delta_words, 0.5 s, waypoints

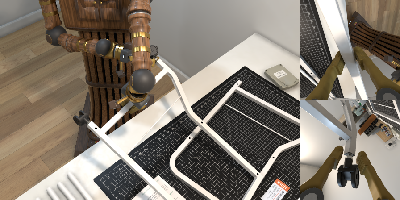R 24 885 950, 93 -3 -38, 34 49 80, 30. L -59 901 741, -23 92 31, -73 -38 57, 18. Camera 1878, 1 76 65, 100 -1 0

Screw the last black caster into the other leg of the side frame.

R left 2 up 11 near 5 tipnear 43 ccw 23 tipleft 32 close 1 L up 1 away 1 tipaway 0 close 18
